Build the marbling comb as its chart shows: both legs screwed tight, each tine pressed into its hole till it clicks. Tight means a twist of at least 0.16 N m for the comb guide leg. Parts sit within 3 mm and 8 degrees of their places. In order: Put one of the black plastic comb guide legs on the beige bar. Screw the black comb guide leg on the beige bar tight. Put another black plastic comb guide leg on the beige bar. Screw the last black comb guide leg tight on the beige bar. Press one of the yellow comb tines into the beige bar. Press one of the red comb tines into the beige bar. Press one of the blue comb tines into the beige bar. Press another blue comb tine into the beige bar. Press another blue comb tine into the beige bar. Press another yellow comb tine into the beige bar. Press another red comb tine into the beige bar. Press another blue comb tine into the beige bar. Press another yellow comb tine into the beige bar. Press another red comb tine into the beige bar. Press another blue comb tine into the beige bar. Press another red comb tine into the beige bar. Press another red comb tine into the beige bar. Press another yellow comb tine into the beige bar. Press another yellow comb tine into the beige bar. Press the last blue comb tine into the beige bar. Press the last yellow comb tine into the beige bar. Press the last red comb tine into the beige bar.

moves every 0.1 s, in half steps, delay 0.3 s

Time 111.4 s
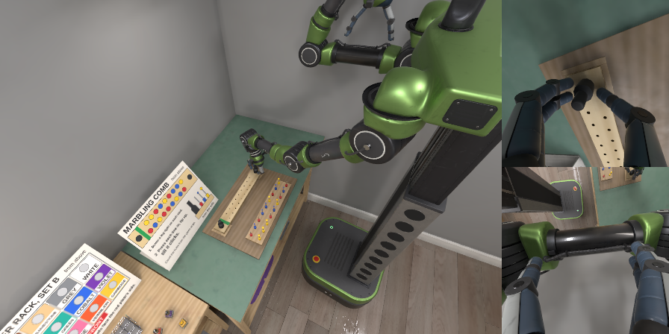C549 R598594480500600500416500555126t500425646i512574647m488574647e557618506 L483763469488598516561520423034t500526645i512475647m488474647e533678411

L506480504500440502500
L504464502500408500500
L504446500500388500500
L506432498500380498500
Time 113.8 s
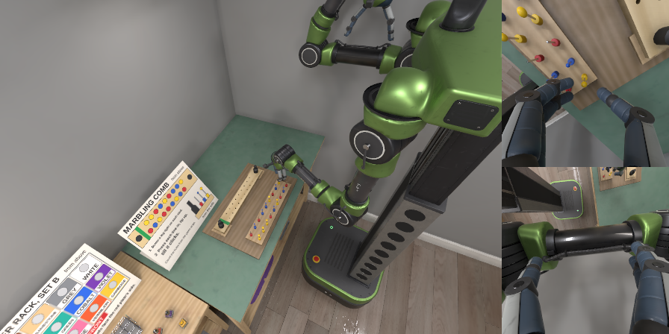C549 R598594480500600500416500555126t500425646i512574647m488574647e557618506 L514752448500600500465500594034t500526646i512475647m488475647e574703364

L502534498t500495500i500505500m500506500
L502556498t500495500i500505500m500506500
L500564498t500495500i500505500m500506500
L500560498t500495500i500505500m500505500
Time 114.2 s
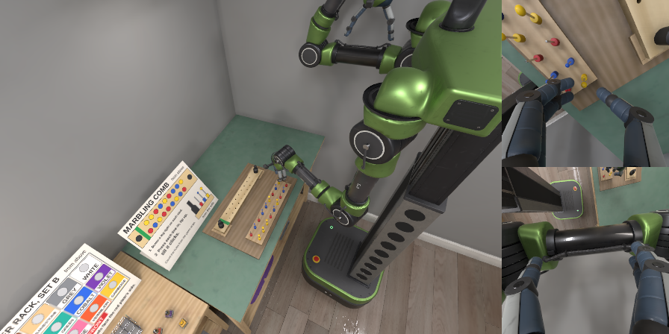C549 R598594480500600500416500555126t500425646i512574647m488574647e557618506 L514754448500600500465500594028t500523646i512477647m488478647e574703364

L500546498t500496499i500503499m500503499
L502528500t500491497i500507498m500507498
Lt500499500i500502500m500501500
hold
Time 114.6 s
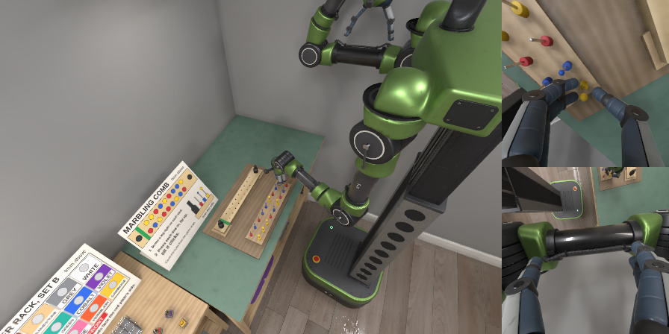C549 R598594480500600500416500555126t500425646i512574647m488574647e557618506 L514763448500600500464500593017t500517645i512483647m488484647e574703364

hold
hold
hold
hold
L500500500
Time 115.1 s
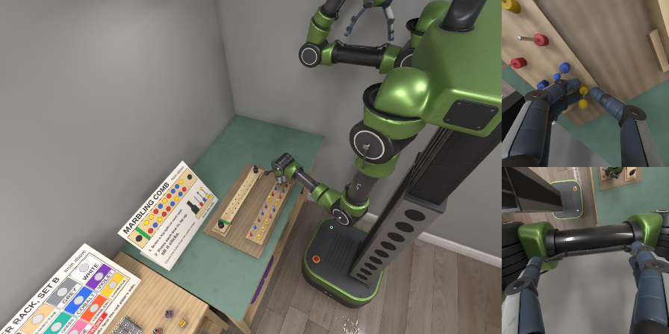C549 R598594480500600500416500555126t500425646i512574647m488574647e557618506 L514765448500600500464500593014t500516645i512485647m488485647e574703364

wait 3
Lt500496500i500504500m500504500
Lt500495500i500505500m500505500
Lt500495500i500505500m500505500
Lt500495500i500505500m500506500
Lt500495500i500505500m500506500
Lt500499500i500501500m500501500
Lt500496498i500503498m500503498
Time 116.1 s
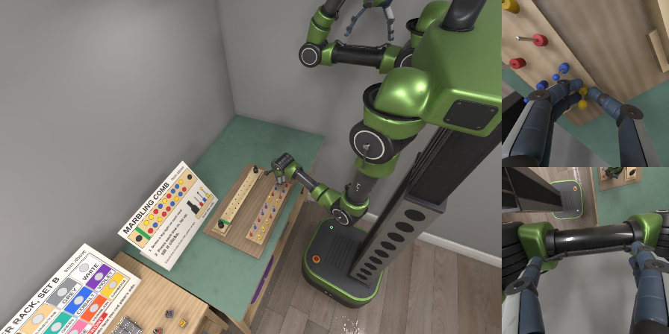C549 R598594480500600500416500555126t500425646i512574647m488574647e557618506 L514765448500600500464500593005t500511646i512489647m488489647e574703364

hold
L500496498t500494498i500505498m500505498
L500480498
L502458498
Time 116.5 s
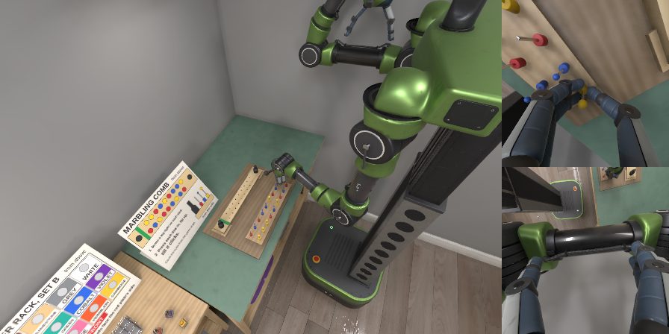C549 R598594480500600500416500555126t500425646i512574647m488574647e557618506 L514765448500600500464500593002t500510646i512490647m488491647e574703364

L502430498
L496410500
L465408509
L429420520500502500500
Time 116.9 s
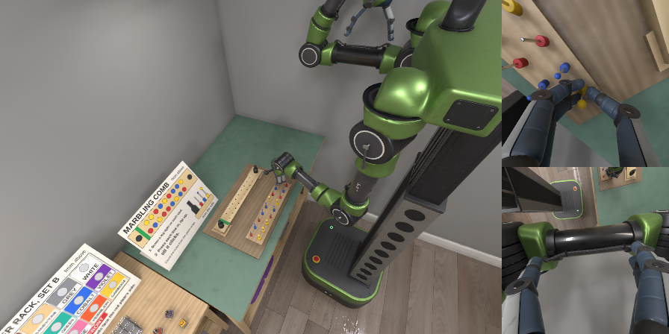C549 R598594480500600500416500555126t500425646i512574647m488574647e557618506 L514762448500600500464500593001t500509646i512491647m488492647e574703364

L396446530500504500500
L374472534498506500500
L365488537498508500500
L361498537500508500500
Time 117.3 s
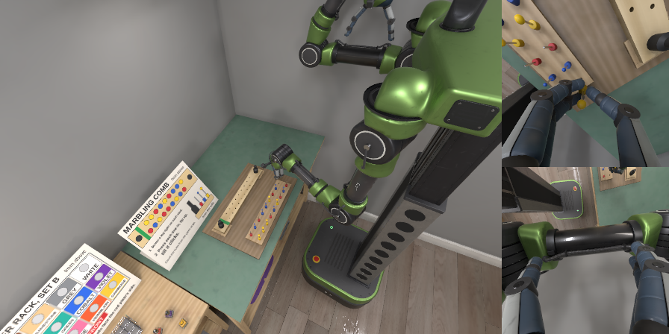C549 R598594480500600500416500555126t500425646i512574647m488574647e557618506 L508748450500600500465500594001t500509646i512491647m488492647e569702370

L366512535500508500500
L380528532
L417550521
L455566512
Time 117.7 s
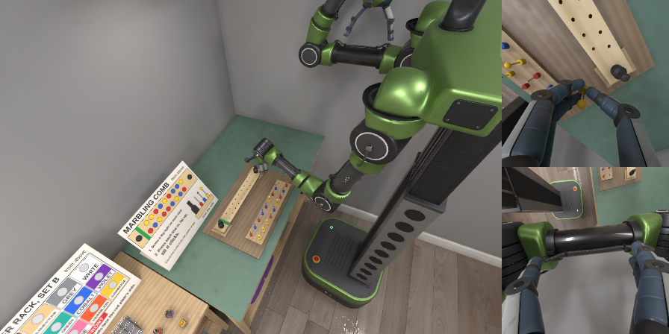C549 R597594480500600500416500555126t500425646i512574647m488574647e557618506 L489746455500600499468501595001t500509646i512491647m488492647e557700380

L484564503
L498552500
L502530500
hold
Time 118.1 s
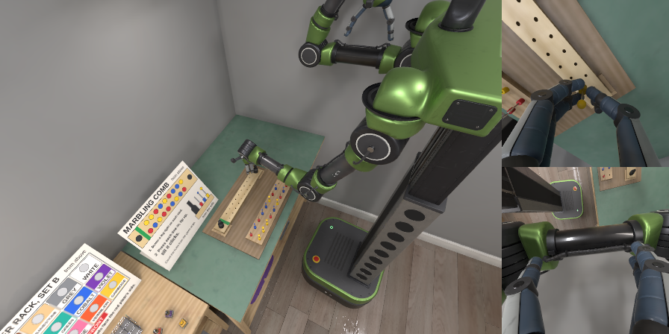C549 R597594480500600500416500555126t500425646i512574647m488574647e557618506 L473755460501600499470501595001t500509646i512491647m488492647e544694388

hold
hold
hold
L502498498
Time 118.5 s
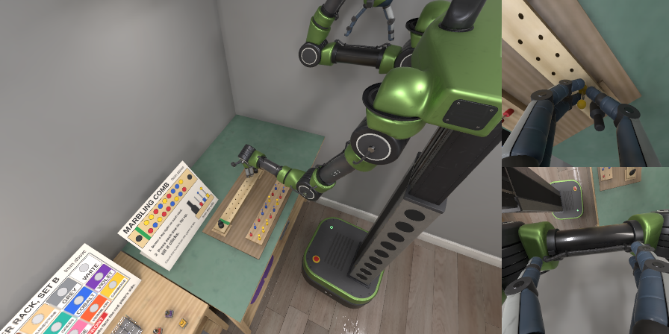C549 R598594480500600500416500555126t500425646i512574647m488574647e557618506 L473760460500600500470501595001t500509646i512491647m488492647e544694388

hold
L500500500
L500502500
L500504500
L502504500
L502504498
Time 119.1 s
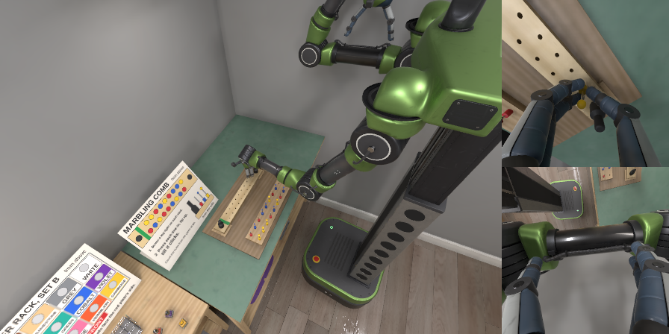C549 R598594480500600500416500555126t500425646i512574647m488574647e557618506 L473760460500600500470500595001t500509646i512491647m488492647e544694388

L502504498
L502504498
L502506498
L502510498
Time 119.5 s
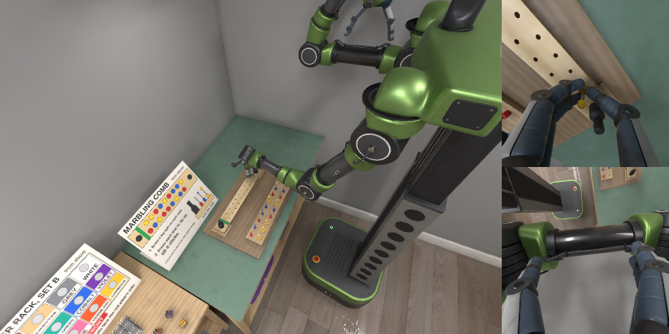C549 R598594480500600500416500555126t500425646i512574647m488574647e557618506 L473761460500600500470500595001t500509646i512491647m488492647e544694388

L502512500
L500514500
L500512500
L502510498
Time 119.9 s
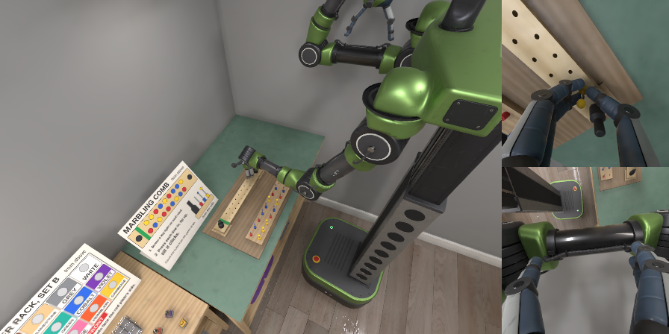C549 R598594480500600500416500555126t500425646i512574647m488574647e557618506 L473762460500600500470500595001t500509646i512491647m488492647e544694389

L502508498
L502498498
hold
hold
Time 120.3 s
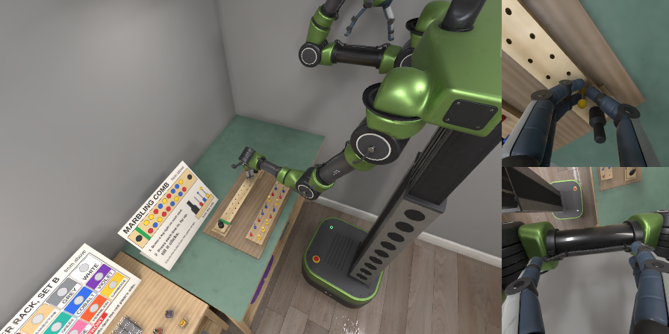C549 R598594480500600500416500555126t500425646i512574647m488574647e557618506 L473764460500600500470500595001t500509646i512491647m488492647e544694389

hold
hold
hold
L502496496
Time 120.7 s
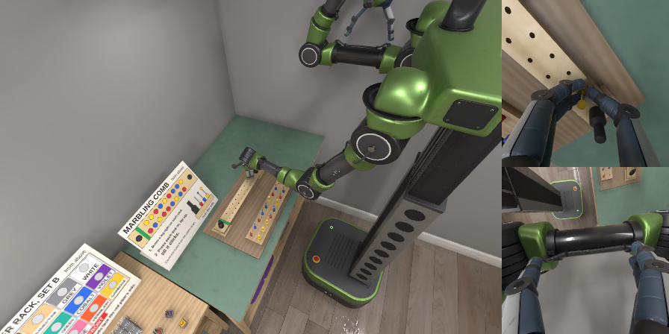C549 R598594480500600500416500555126t500425646i512574647m488574647e557618506 L473764460500600500470500595001t500509646i512491647m488492647e544694389

L500492496t500498498i500502499m500502499
L502474496t500502499i500498499m500497499
L502452498t500505500i500495500m500494500
L504424498t500505500i500495500m500494500
L514408495
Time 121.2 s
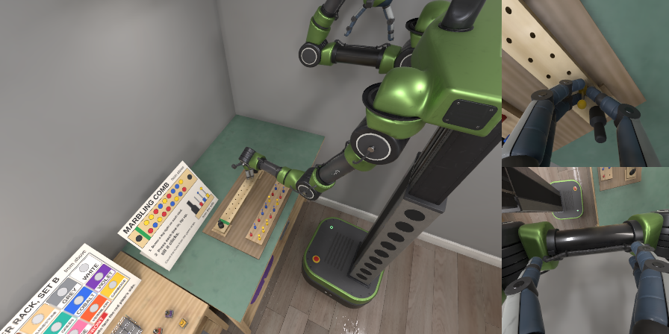C549 R598594480500600500416500555126t500425646i512574647m488574647e557618506 L473764460500600500470500595001t500510645i512491647m488492647e544694389

L545418484
L582442471500498500500
L611470461
L625486458500496500500
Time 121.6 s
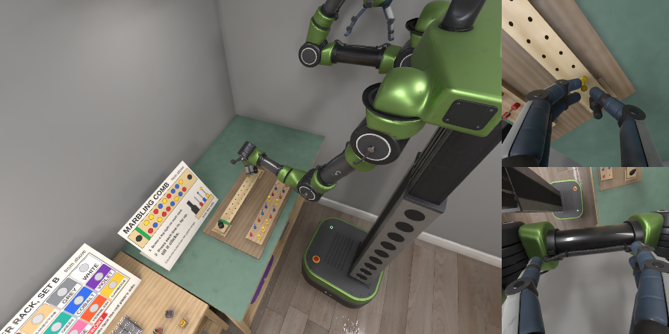C549 R598594480500600500416500555126t500425646i512574647m488574647e557618506 L474751460500600500470500595012t500515645i512486646m488486647e546695387

L629494456500496500500
L629498456500494500500
L629500456
L627502456500496498500
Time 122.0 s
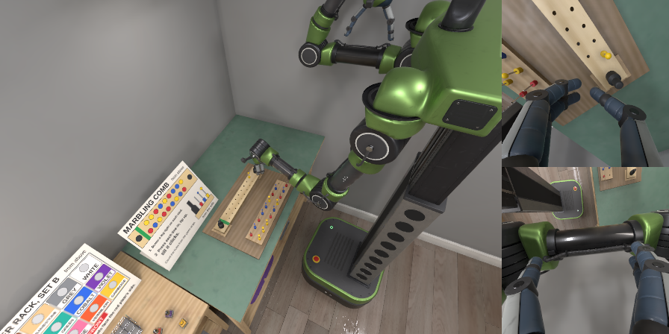C549 R598594480500600500416500555126t500425646i512574647m488574647e557618506 L492747453499600500469500595012t500515645i512486646m488486647e561701377

L619506458500496498500
L607512461
L582522471
L557530479500498500500
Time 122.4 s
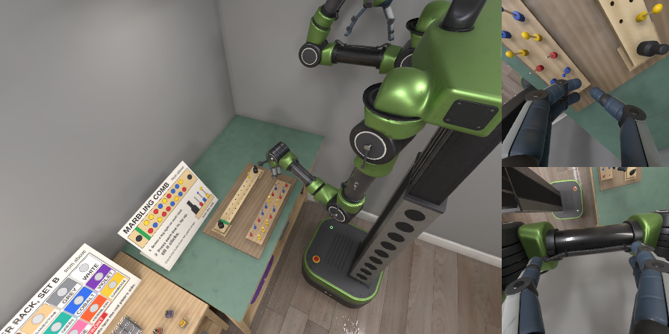C549 R598594480500600500416500555126t500425646i512574647m488574647e557618506 L512747447499600500466500594012t500515645i512486646m488486647e574703364

L531524489
L516516495
hold
hold
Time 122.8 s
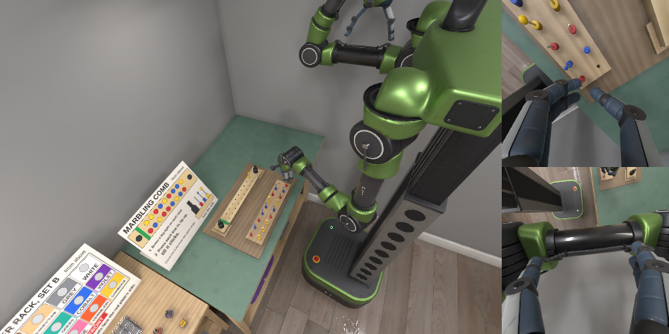C549 R598594480500600500416500555126t500425646i512574647m488574647e557618506 L523750443499600500465500594012t500515645i512486646m488486647e579703357

L502498498
hold
L502508498t500501500i500499500m500499500
L502524500
L502544502
L500560502500500498500
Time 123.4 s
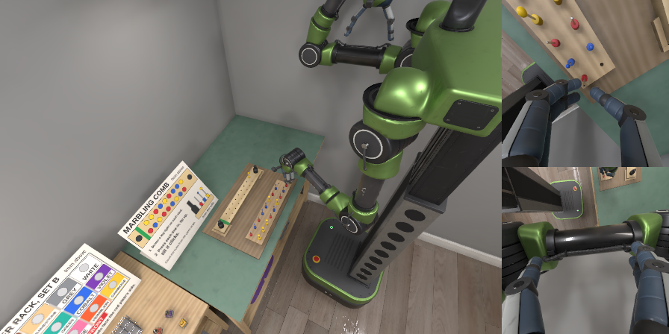C549 R598594480500600500416500555126t500425646i512574647m488574647e557618506 L524752442499600500465500594013t500515645i512486646m488486647e580702355

L500562500
L502554498
L502536498
hold
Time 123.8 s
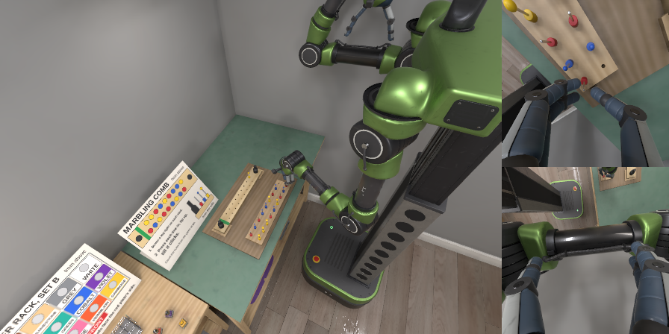C549 R598594480500600500416500555126t500425646i512574647m488574647e557618506 L524759443500600500465500594014t500516645i512485646m488485647e580702356

L502508498
hold
hold
hold
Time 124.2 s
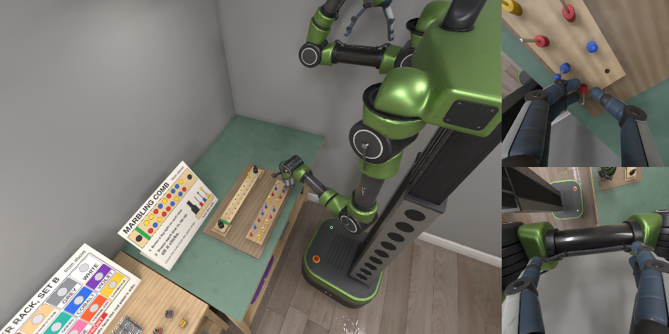C549 R598594480500600500416500555126t500425646i512574647m488574647e557618506 L524765443500600500465500594014t500516645i512485647m488485647e580702356

Lt500496500i500504500m500504500
Lt500495500i500505500m500505500
Li500505500m500505500
Lt500495500i500505500m500505500
Lt500495500i500505500m500505500
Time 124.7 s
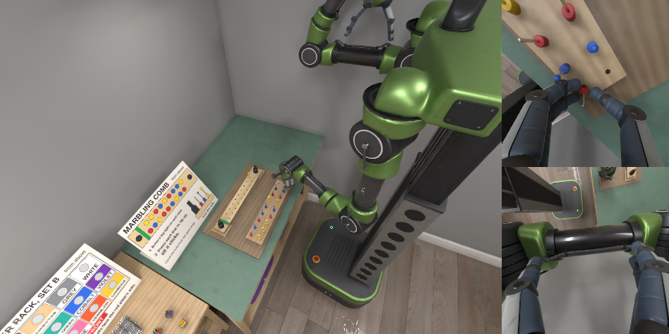C549 R598594480500600500416500555126t500425646i512574647m488574647e557618506 L524765443500600500465500594009t500513645i512487647m488487647e580702356

Lt500501500i500505500m500501500
L502496500t500498499i500501499m500502499
L502482500t500494497i500502498m500504497
L502462500t500494498i500501499m500503499
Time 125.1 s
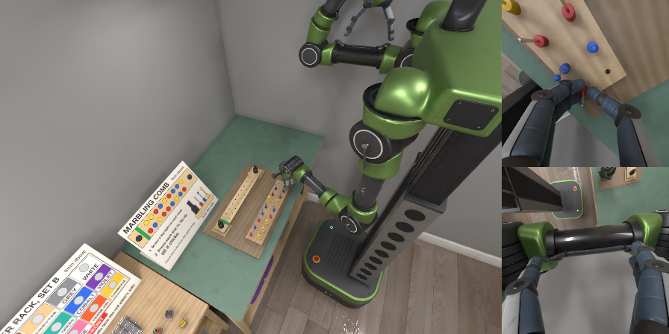C549 R598594480500600500416500555126t500425646i512574647m488574647e557618506 L524765443500600500465500594003t500511646i512492647m488490647e580702356

L502436498t500496499m500503499
L496418498m500504499
L472412504500506500500i500502499
L443418513500514500500
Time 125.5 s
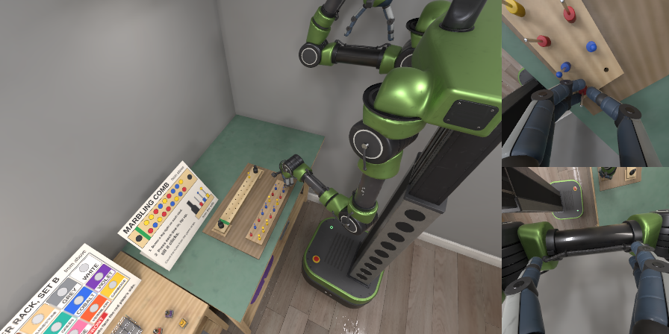C549 R598594480500600500416500555126t500425646i512574647m488574647e557618506 L524760443500600500465500594002t500510645i512491647m488490647e580702355

L411442519500524500500
L388466525500530500500
L376486526500534500500
L370492526500536502500
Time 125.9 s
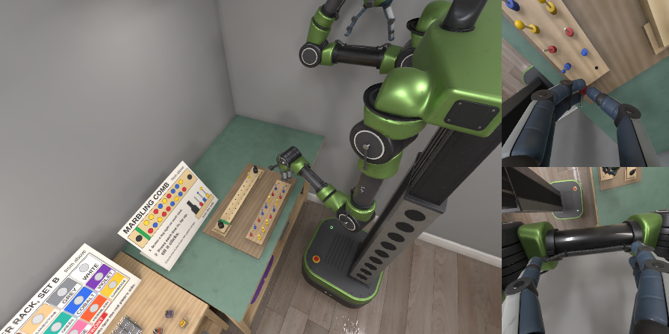C549 R598594480500600500416500555126t500425646i512574647m488574647e557618506 L517748444500600500470500595002t500510646i512492646m488490647e576703361

L370496526500536502500
L372500526500534502500t500496498
L380516524500530500500
L395534520500526500500i500502499m500505498
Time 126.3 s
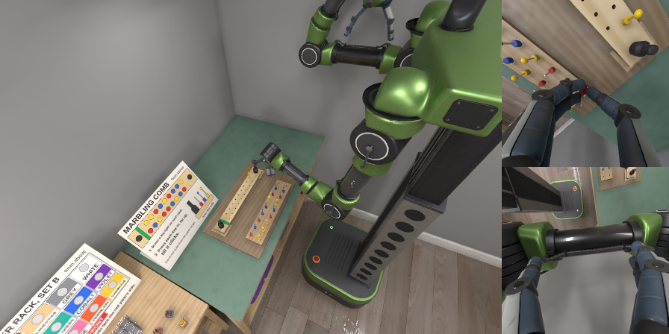C549 R597594480500600500416500555126t500425646i512574647m488574647e557618506 L497746449500600500489500599002t500510646i512492646m488490647e563701374

L427554514i500503499
L462564507
L488560501
L500548500
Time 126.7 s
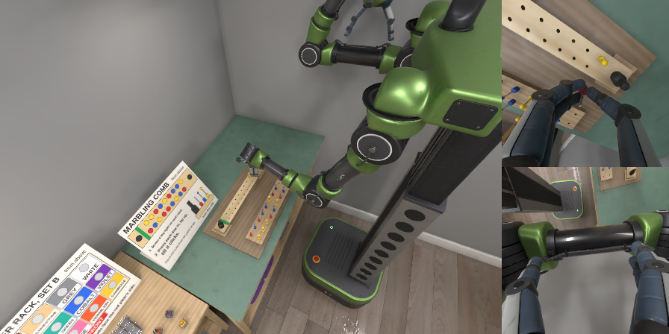C549 R598594480500600500416500555126t500425646i512574647m488574647e557618506 L479751453501600500504500600001t500510645i512492646m488490647e548696383

L502528500
L502514500
hold
hold
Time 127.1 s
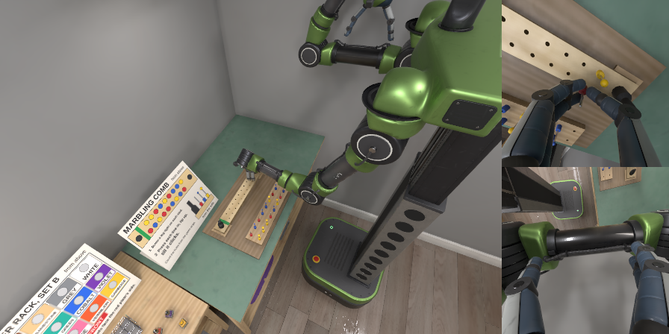C549 R598594480500600500416500555126t500425646i512574647m488574647e557618506 L477759453500600500505500600001t500510645i512492646m488490647e546696384

hold
hold
L502498498
L500498496
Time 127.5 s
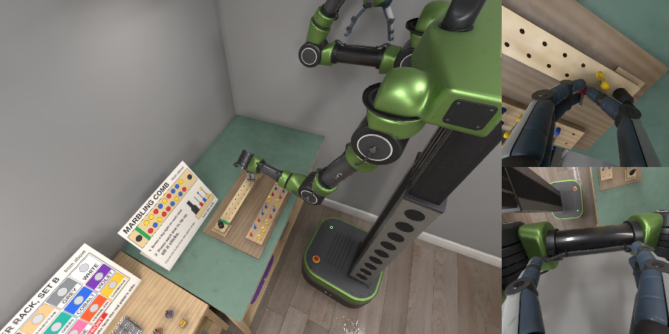C549 R598594480500600500416500555126t500425646i512574647m488574647e557618506 L477760453500600500505500600001t500510645i512492646m488490647e546696384

L500500496
L500502496
L502504498
L502504500
L502506500
hold
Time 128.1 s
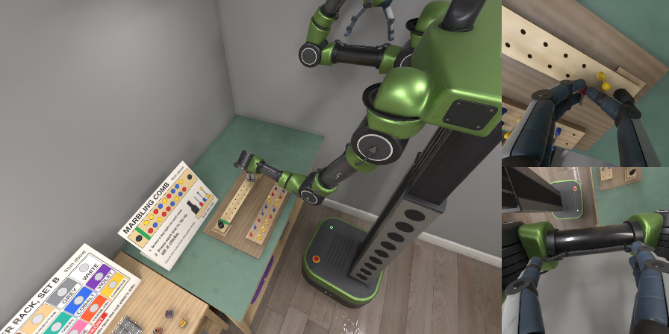C549 R598594480500600500416500555126t500425646i512574647m488574647e557618506 L477760453500600500505500600001t500510645i512492646m488490647e546696384

L502506498
L502510498
L502512498
L502514498
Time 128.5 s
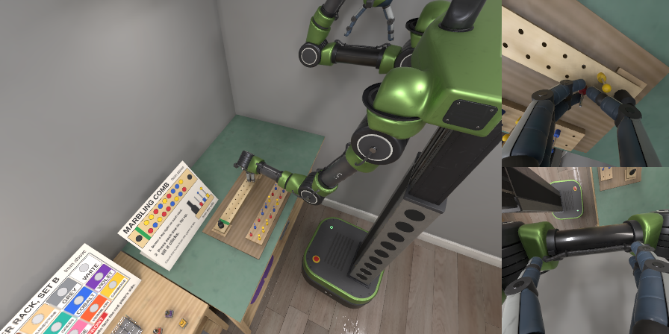C549 R598594480500600500416500555126t500425646i512574647m488574647e557618506 L477761453500600500505500600001t500510645i512492646m488490647e546696384

L500512500
L500510500
L502508498
hold
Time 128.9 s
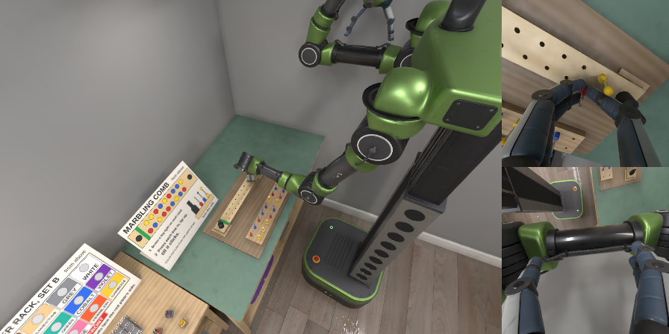C549 R598594480500600500416500555126t500425646i512574647m488574647e557618506 L477763453500600500505500600001t500510645i512492646m488491647e546695385

L502498498
Li500501500
hold
hold
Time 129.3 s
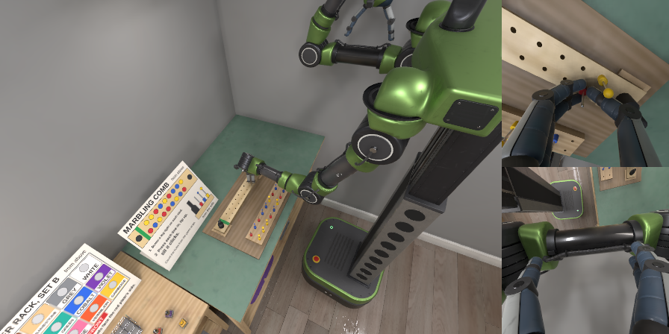C549 R598594480500600500416500555126t500425646i512574647m488574647e557618506 L477764453500600500505500600001t500510645i512493646m488491646e545695385

hold
hold
L502496496t500498499m500502499
L502492496t500499500i500501500m500501500
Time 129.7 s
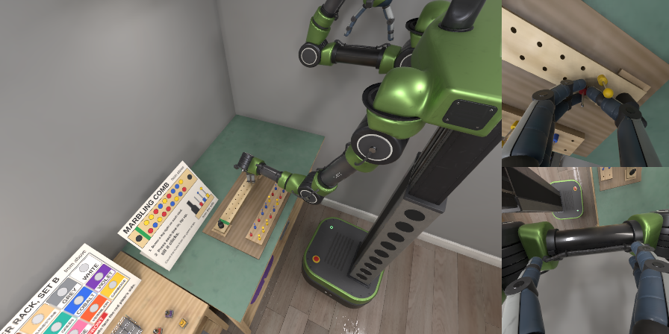C549 R598594480500600500416500555126t500425646i512574647m488574647e557618506 L477764453500600500505500600001t500510645i512493646m488491646e545695385

L502478496t500501500i500498500m500499500
L500458498t500502500i500497500m500497500
L500434498t500503500i500496500m500496500
L506420498t500503500i500495500
L529422488502492500500
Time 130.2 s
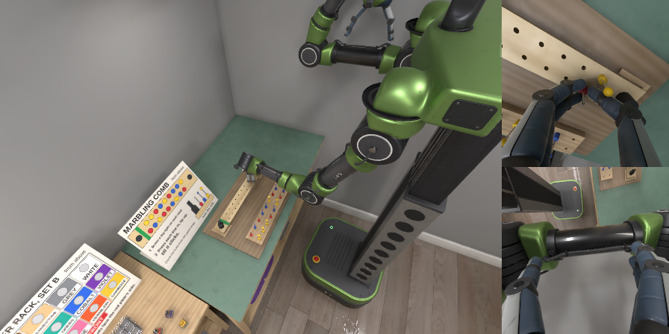C549 R598594480500600500416500555126t500425646i512574647m488574647e557618506 L477761453500600500505500600004t500512645i512491646m488490647e546696384

L556434475500482500500t500501500
L583458463500472500500m500499500
L599476456500464500500
L606490451500460500500
